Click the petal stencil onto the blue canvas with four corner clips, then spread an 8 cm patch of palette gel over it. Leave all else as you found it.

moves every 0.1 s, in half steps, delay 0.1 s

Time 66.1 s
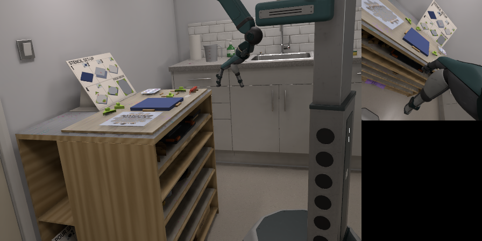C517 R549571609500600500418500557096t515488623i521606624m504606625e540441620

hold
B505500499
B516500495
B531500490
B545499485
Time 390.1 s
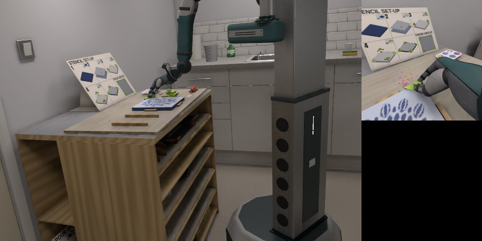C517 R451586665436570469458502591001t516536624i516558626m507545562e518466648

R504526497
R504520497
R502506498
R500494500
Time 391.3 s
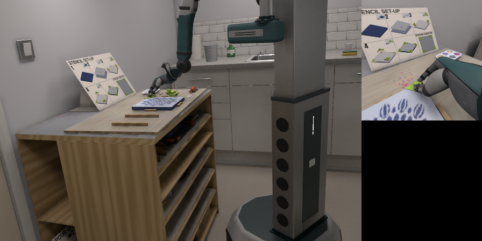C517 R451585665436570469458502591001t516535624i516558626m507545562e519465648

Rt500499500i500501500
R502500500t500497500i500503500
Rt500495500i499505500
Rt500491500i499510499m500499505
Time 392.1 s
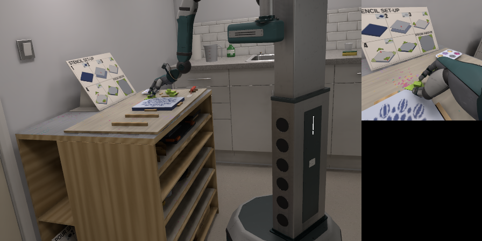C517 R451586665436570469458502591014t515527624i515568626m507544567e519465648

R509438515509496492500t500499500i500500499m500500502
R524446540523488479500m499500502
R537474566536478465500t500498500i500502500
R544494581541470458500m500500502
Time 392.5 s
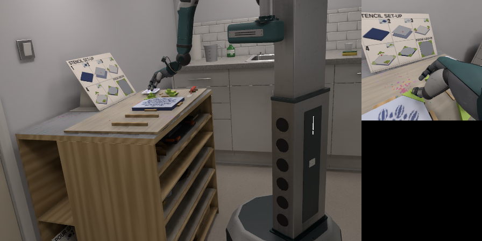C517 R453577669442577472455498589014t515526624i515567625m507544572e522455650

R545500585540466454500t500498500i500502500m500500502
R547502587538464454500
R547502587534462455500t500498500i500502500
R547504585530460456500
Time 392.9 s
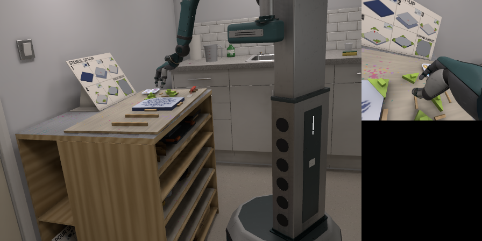C517 R464578687475596488433492574017t515524624i516569625m506544574e528449658

R544504579525462459500
R531502553515474473500
R515500524
R505500507502498498500
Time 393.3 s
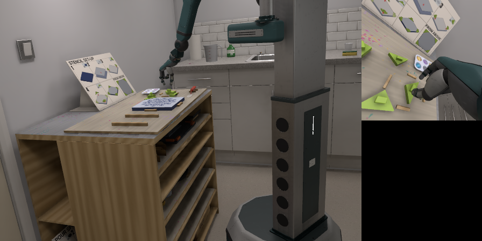C517 R473578702503600502416501554019t515523624i516571625m506544574e532448664

R500500502
hold
hold
R500518500
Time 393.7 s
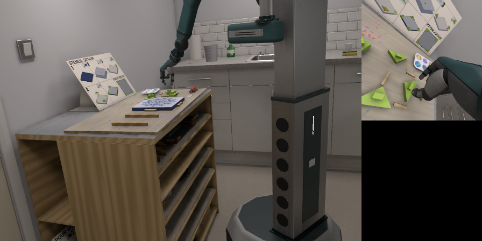C517 R474578703504600503415502553019t515523624i516571625m506544574e533448664

R500534500
R500544500
R500540500t500505500i500496500
R500524500
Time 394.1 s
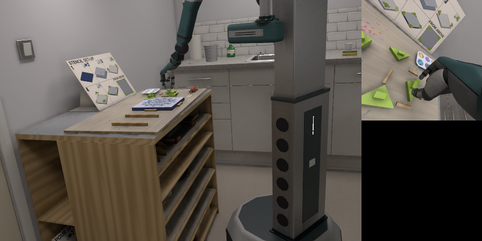C517 R474584703504600503415502553019t515523624i516571625m506544574e531453665

Rt500505500i500495500
Rt500504500i500495500
Rt500504500i500495500
Rt500504500i500495500
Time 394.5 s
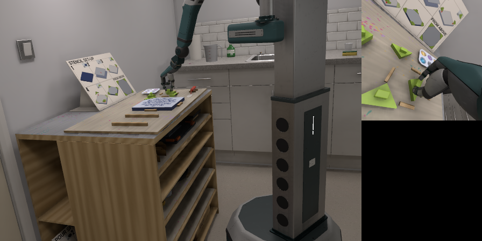C517 R474587703504600503415502553011t515529624i516566625m506544574e531456666

Rt500500499i500499500
Rt500504498i500495498m500500499
R500500500502496500500t501507498i501492498m500500497
R500500498509484496500i501493498
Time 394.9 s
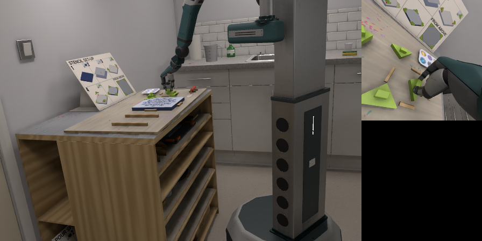C517 R474587703504600503415502553009t515529624i516564626m506544574e531456666

R499500496519470490500m500500497
R499500494524464489500t500508498m500500497
R499502494527462491500m500500497
R501502494527462491500m500500497
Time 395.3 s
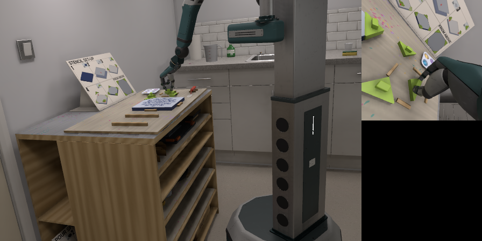C517 R474587703508598516407501538008t516530624i516563625m506544570e530456665

R501502496525466493500t500505499i500495499
R501502496517478495500t500502500i500498500m500500501
R502502498t500499500i500501500
Rt500497500i500502500
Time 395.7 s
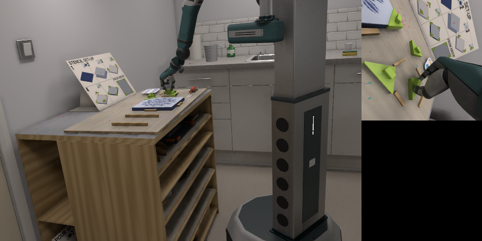C517 R474587703507594534401502516008t515530624i515564626m506544568e529456664

hold
Ri500501500
Rt500505500i500495500m500499505
Rt500505500
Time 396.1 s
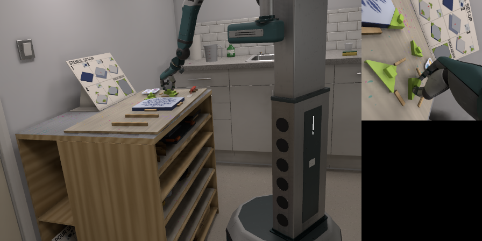C517 R474587703507594534401502515012t515528624i516565626m506544569e529456664

Ri500499500m500500504
Rt500502499i500496498
Rt500506498i501492497m500500498
Rt500507498i501491497m500500497
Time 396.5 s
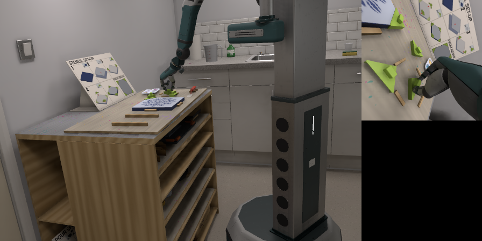C517 R474587702507594534401502515009t515530624i515564626m506543574e529456664

R500494500t501507498i501492498m500500497
R501464494t501505499i501495499m500500497
R501436484500498500500t501503499i501497499m500500497
R503442451500492500500m500500497
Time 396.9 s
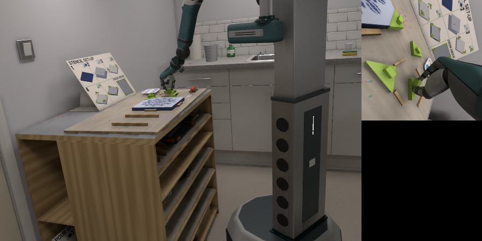C517 R474585702507594534401502515008t515530624i515562625m507544571e530453663

R504470416500486500500i500497499
R505490397500484500500t500505499i500496499
R506498395500482500500i500495499m500500499
R506500393500480500500t500506499m500500498
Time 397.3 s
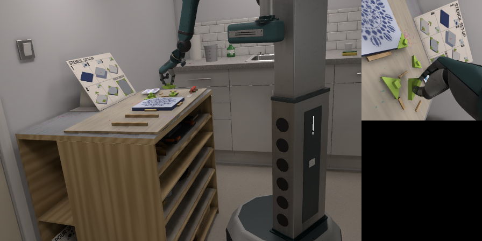C517 R475577687504594535400502507009t515529624i515563625m507544568e529444655

R506500391500480500500t500507499i501493499m500500497
R505498389498480500500i501493498
R505498389498478498500t501507498m500501498
R505500389500478498500m500501498
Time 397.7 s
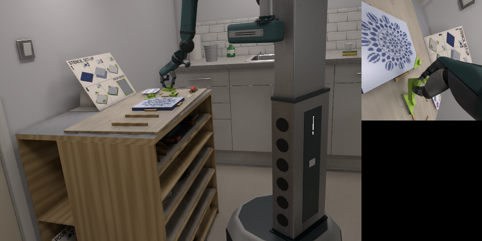C517 R476577665499594535400501492008t515530624i515563625m507544565e526440645

R506500391500476500500m500501498
R505500389500476500500
R507500389498476500500
R507498389498476500500
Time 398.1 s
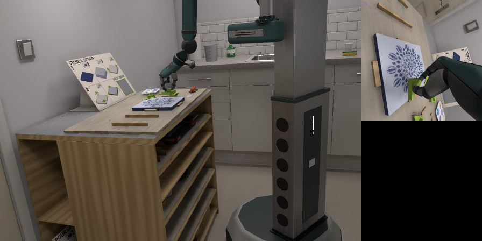C517 R477576643493594535403502475009t515530624i515563625m507545563e523439632

R507498389500476500500
R505500389500474500500
R506504395500476500500
R505516420498482498500
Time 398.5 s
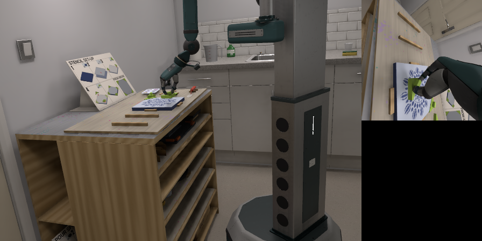C517 R478576620487594533409502458009t515530624i515563625m507545563e522438618

R504530446498488498500
R503526471t500505499i501495499
R501512485t500503500i500497500m500499502
Rm500499503
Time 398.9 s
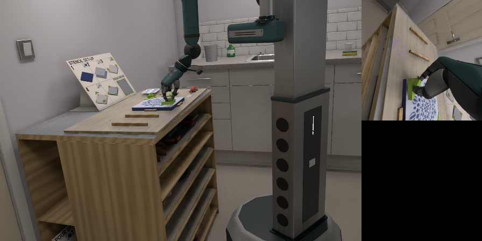C517 R478581608485594531414502450009t515530624i515563625m507545563e521442611

Rt500503499m500499504
Ri501496499
hold
R500502500
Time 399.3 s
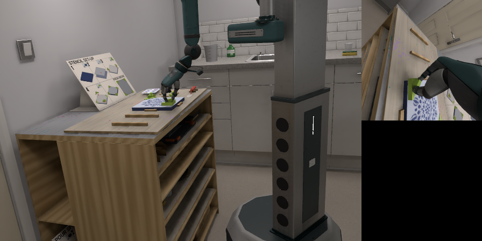C517 R479581608484594530414502449009t515530624i515563626m507544567e521442610

R500512498
R501522496
R498518502
R494510509500502500500
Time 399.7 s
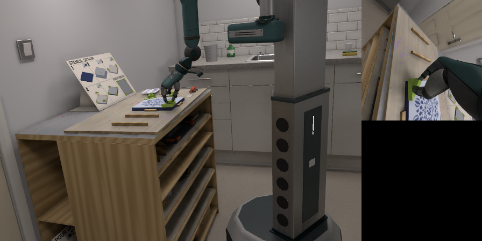C517 R479583607484594530414502449009t515529624i516563626m507544567e519444610

R496512509
R501520504
R500524500
R500526500
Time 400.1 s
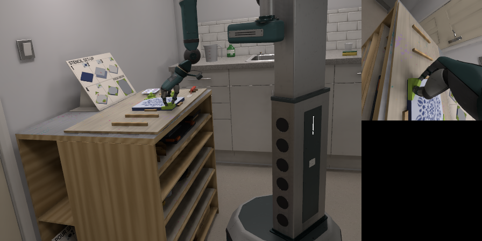C517 R478586608484594530413501450009t515529624i515562625m507544567e518448611

R502526502i501496499
R502524502t501506499i501496499
R502510500t501507499i501495499m500500499
R504496499i501494499m500501498
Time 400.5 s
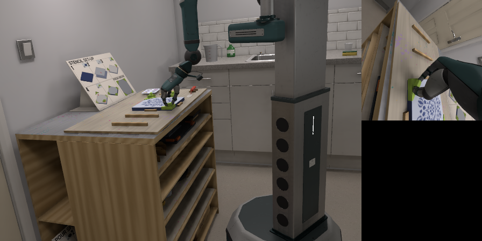C517 R477586608483594530413501450009t515528624i515562625m507544567e518448611

R504492497t501508498i501493498
R502490498t500507499i501492498m500501497
Rt500506499i501493498
Rt500507499
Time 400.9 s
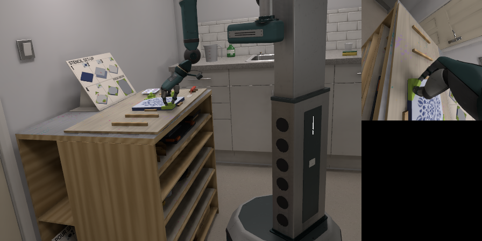C517 R478585608484594530413502450009t515529624i515562625m507545565e519446611

Ri501492498
hold
Rm500500499
R502502500
R502506500t501506498i501494498
Rt500502500i500498500
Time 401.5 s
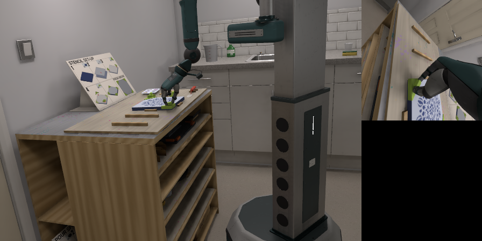C517 R478585608485594530413502450009t515529624i515562625m507545563e519446611

Rt500499500i500501500m500500501
Rt500496500i500503500
Rt500495500i500505500
Rt500493500i500508500m500499505
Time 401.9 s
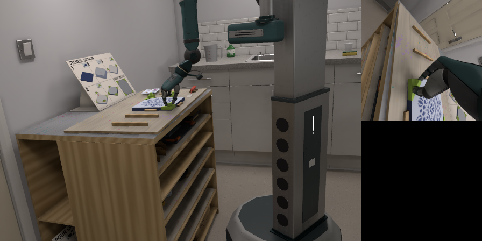C517 R478586608485594530413502450011t515528625i515564626m507545563e518447610

Rt500496500i500506500m500500505
Ri500503500m499500506
Rm499500506
hold
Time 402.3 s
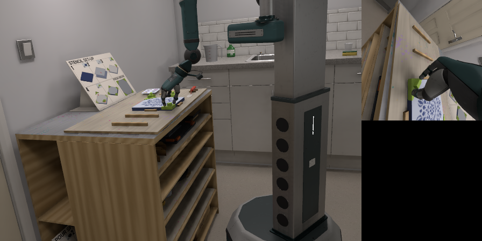C517 R478586608485594530413502450020t515523624i515571626m507545568e518447610

R500494502m500499504
R500464510500502500500m500500502
R501438524500506500500t501501500i500499500
R501448559500514500500
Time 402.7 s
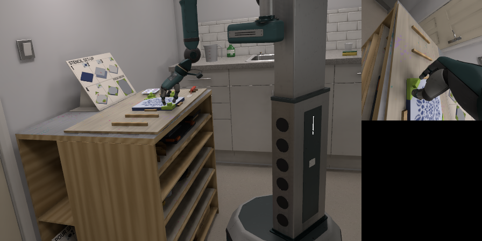C517 R478583609485594530413502451020t515522624i515571626m506543574e520444611

R502478595500522500500t500502500i500497500
R501500614500526500500i500498500
R500504618500526500500t500501500i500498500
R502504618502526500500t500501500
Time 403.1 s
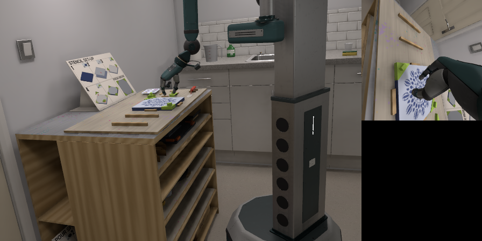C517 R478576625489594532407502463018t515524624i515570626m506544574e522438622

R504504619502526500500i500498500
R502504620502526500500t500501500i500499500
R500504620502526500500i500498500
R502504620502526502500t500501500i500499500
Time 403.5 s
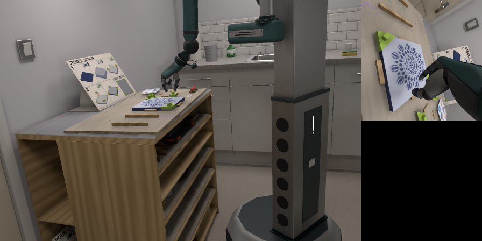C517 R479577649496594534402502481016t515525624i515568626m506544574e524439636

R504504619502524502500i500498500
R504504615502522500500t500502500i500499500
R504502605500520500500
R503500571500514500500
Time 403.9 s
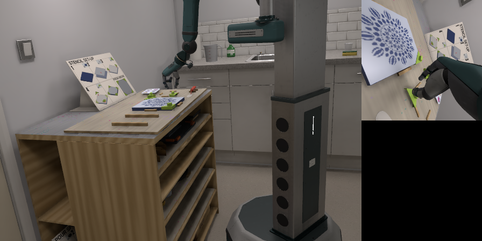C517 R479578673501594535400502499015t515526625i516567626m506544574e527442649

R502500534
hold
hold
hold
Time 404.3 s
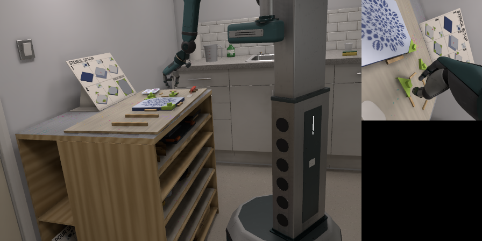C517 R480579682504594535400502505013t515527625i516567626m506544574e529443654

hold
R500516500
R500534500
R500544500
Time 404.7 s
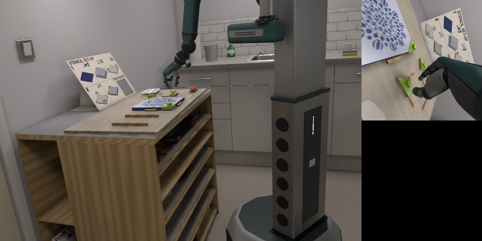C517 R480580682504594535400502505013t515527625i516567626m506544574e529444654

R500540500t500505500i500493500
R500524500
R502508500t500505500i500493500
R502502500t500505500i501492500
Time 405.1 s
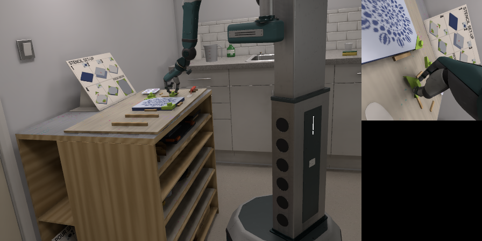C517 R480587682504594535400502505008t515530625i516562626m506544574e526451656

Rt500505500i501492500
R500502500500500500500t499500500i501491499
Rt500503499i501493498
Rt501508497i502491496m500500497
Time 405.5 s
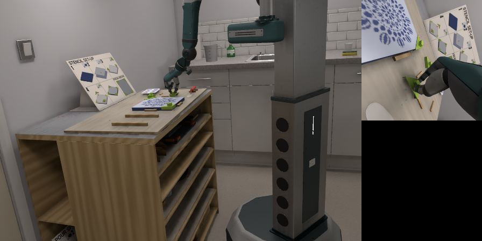C517 R480587682503594535400502505003t515533625i516557627m506544574e526451656

Rt501511497
Rt501510497i501495497m500500497
Ri501493497m500500497
Rm500500497
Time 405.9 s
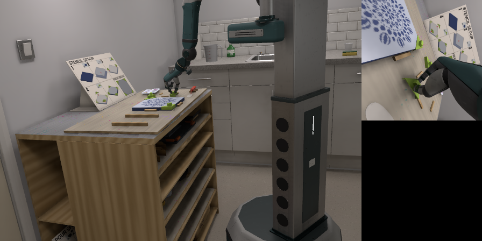C517 R480587682503594535400502505002t515533624i517556626m506544571e526451656

Ri501491497m500500497
R500498500m500500497
R502476498
R502456491500498500500t501507498i501493498m500500497
R507468470500496500500t502504499i501495499
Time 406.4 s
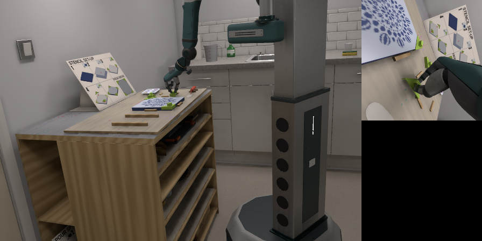C517 R480586682504594535400502505002t515533624i516556626m506544567e527449655

R512500455500492500500t501504499m500500499
R508528466m500500501
R504538487m500500502
R500526498504494499500
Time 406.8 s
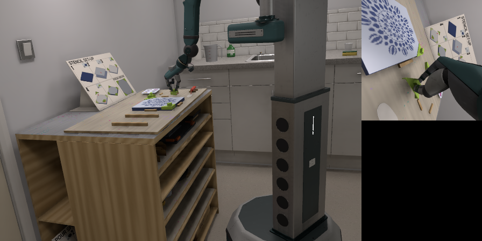C517 R482584675502594535400502501002t515533624i516556626m506544565e526447652

R500504498508490500500
R497466493506492501500
R489438486502494500500
R469444463500490500500
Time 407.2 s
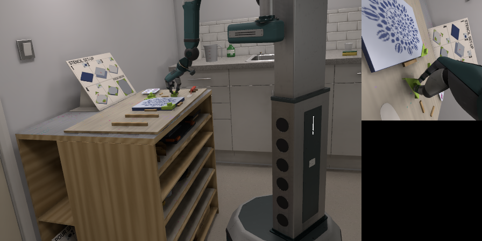C517 R481585675500592539400502496002t515533624i516556626m506544567e525448652

R450470438500482500500
R435490425500480500500
R430496420500478500500
R431498417500480500500
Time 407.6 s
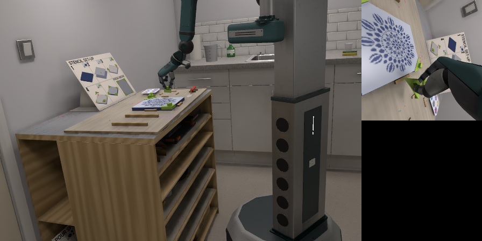C517 R472577664496592539401502486002t515533624i516556626m506544567e525442643

R433498415500480500500
R431498415500480500500t502506498m500500501
R431498415500482500500t501505499i500496499
R431498415498482502500t502506499
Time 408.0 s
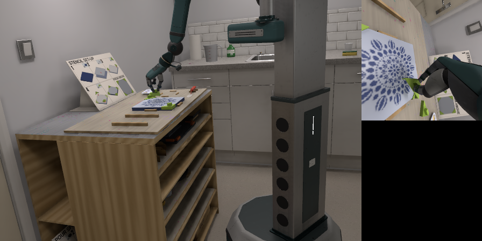C517 R457577647491592538404502471002t515533624i516556626m506544567e521444633

R433498415498484502500i501494498m500500499
R433500417500484500500t501507498i501493497m500500498
R434500421500484500500t501508498i501492497
R452516438500488500500i501492497m500500497
